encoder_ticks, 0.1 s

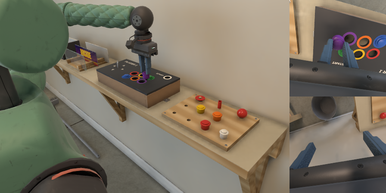R joints 138 57 -111 106 -60 102 -132, 657 -339 320, 0 0 -100, 0 100 0, 110. L joints 133 62 -117 129 112 -87 66, 563 279 134, 0 0 -100, -7 100 0, 23. Torso joints 482. Camera 60 -426 491, 50 72 -49, 80 -60 -7
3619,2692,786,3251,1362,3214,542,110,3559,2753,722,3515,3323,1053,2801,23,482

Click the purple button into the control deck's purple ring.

3619,2692,786,3250,1362,3214,541,110,3568,2789,712,3509,3311,1030,2767,15,481
